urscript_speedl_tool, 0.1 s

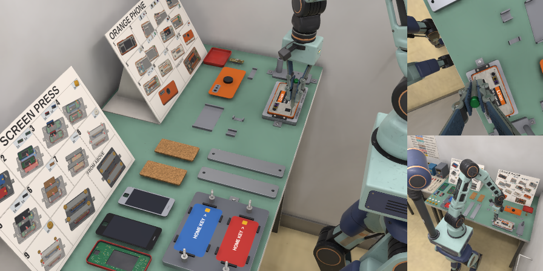R 274 837 1181, 0 100 0, -89 0 46, 11. Base. Camera 933, 1 64 76, 100 -2 0

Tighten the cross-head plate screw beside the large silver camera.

speedl(in_tool([0.000, 0.000, 0.000, -0.01, 0.01, 1.97]), a=5)
rq_move(255)
set_base([0.000, 0.000, 0.00])
